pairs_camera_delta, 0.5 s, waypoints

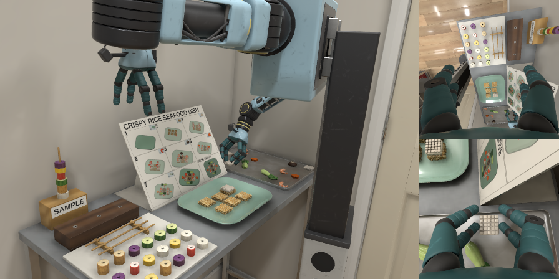R 82 81 1444, -40 90 -16, -75 -23 62, 32, tips 19 -24 131, 19 24 131, -19 26 132, -19 -26 131. L -167 -84 809, -4 95 30, -70 -24 67, 112, tips 19 66 131, 19 -66 131, -19 -66 131, -19 66 131. Base. Camera 560, 4 -95 -30

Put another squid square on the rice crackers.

R: position x=+15 y=-10 z=-13 rotation rx=-0.1 ry=-0.1 rz=+0.0 grip=+1 thumb thumb_x=+0 thumb_y=+0 thumb_z=+0 index index_x=+0 index_y=+0 index_z=+0 middle middle_x=+0 middle_y=-3 middle_z=-1 ring ring_x=+0 ring_y=+4 ring_z=+0 | L: position x=+0 y=+0 z=+0 | base forward=+0 left=+0 turn_left=+0.0
